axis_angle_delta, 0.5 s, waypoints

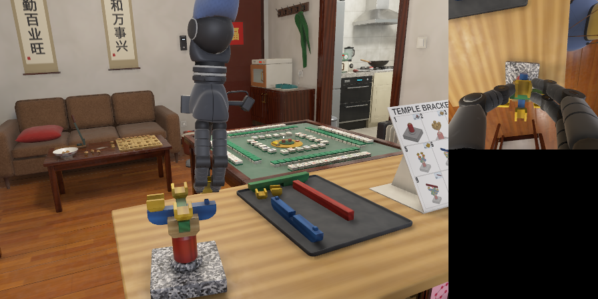R 645 275 207, -2 10 -100, -99 12 3, 27, tips 0 -25 176, 15 24 178, -15 24 177. Base. Camera 61 411 430, 92 -28 -27, -30 -95 -4

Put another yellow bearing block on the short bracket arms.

position: -0.1 -0.1 -0.4; rotation: -0.68 0.66 -0.33 0.2; gripper: 1.3; thumb: 0.0 1.1 -0.3; index: 0.0 -0.9 -0.3; middle: 0.0 -0.9 -0.3
base: 0.0 0.0 0.0
